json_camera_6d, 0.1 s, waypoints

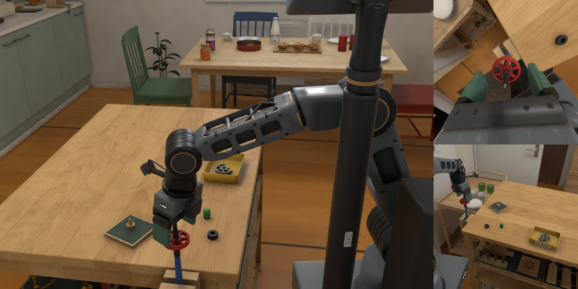R -88 173 946, -13 84 52, 55 -38 75, 78. Base. Camera 1579, -2 -90 -44
{"arm": {"position": [-0.088, 0.173, 0.946], "rotation": [-0.827, -0.386, 0.410, 0.547, -0.379, 0.746], "gripper": 0.078}, "base": [0.000, 0.000, 0.000]}

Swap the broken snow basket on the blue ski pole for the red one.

{"arm": {"position": [-0.084, 0.129, 0.932], "rotation": [-0.827, -0.386, 0.410, 0.547, -0.380, 0.746], "gripper": 0.060}, "base": [0.000, 0.000, -0.001]}
